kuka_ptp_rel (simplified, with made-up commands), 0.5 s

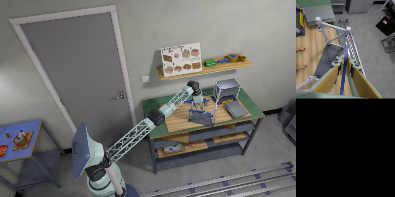R joints 6 -83 11 -22 -96 44, -1119 238 225, -16 39 -91, 82 56 10, 11. Torso joints 138. Base. Camera 132 868 1678, -47 -56 -68, -72 69 -8

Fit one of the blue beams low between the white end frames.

PTP_REL {A1 -0.15, A2 1.27, A3 -11.33, A4 -4.15, A5 9.58, A6 5.99}
GRIP(0.3)
SET_torso({t1 3.7})
